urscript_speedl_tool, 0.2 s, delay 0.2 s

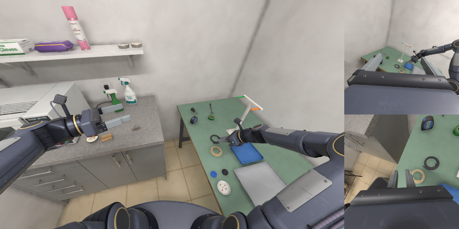R 304 592 422, -48 78 40, 76 14 63, 20. L -181 274 317, 83 7 55, 55 -23 -81, 110. Base. Camera 1605, 0 67 74, 100 0 0

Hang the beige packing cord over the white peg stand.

speedl(in_tool([-0.123, 0.044, 0.183, -0.03, 0.40, -0.23]), a=5) # right
rq_move(210) # right
speedl(in_tool([0.000, 0.000, 0.000, 0.00, 0.00, 0.00]), a=5) # left
rq_move(0) # left
set_base([0.000, 0.000, 0.00])
